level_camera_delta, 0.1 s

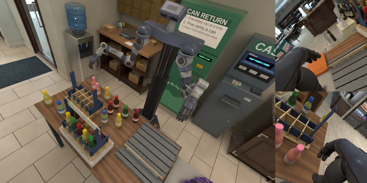R -319 809 1164, -2 100 -2, -72 -3 -69, 39, tips 15 20 124, 24 74 125, 7 74 125, -10 41 66, -21 39 60. L 394 664 546, -14 97 -20, 57 24 79, 96, tips 15 12 123, 21 -106 124, 4 -106 125, -13 -107 122, -28 -104 102. Base. Camera 1013, 11 67 73, 99 -15 0

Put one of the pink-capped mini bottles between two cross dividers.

R500500500500500500501t500500500i500501500m500500500r500500499l500500500 L500500500500500500500 B478478488
